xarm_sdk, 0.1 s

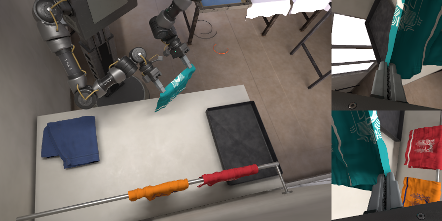R 555 -66 1132, 82 0 -57, 57 0 82, 2. L 554 140 1133, 82 0 -57, -57 0 -82, 2. Base. Camera 885 -486 2089, -23 33 -91, 73 68 7
right.set_servo_cartesian([555.1, -66.4, 1131.7, 125.1, -0.1, 90.2])
right.set_gripper_position(19)
left.set_servo_cartesian([553.7, 140.3, 1132.5, -124.7, 0.2, -89.9])
left.set_gripper_position(17)
base.move(0.0, 0.0, 0.0)

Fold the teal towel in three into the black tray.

right.set_servo_cartesian([553.8, -63.8, 1132.5, 125.0, 0.1, 90.2])
right.set_gripper_position(29)
left.set_servo_cartesian([552.7, 142.0, 1133.0, -124.6, 0.1, -89.9])
left.set_gripper_position(2)
base.move(-0.2, 0.0, 6.5)
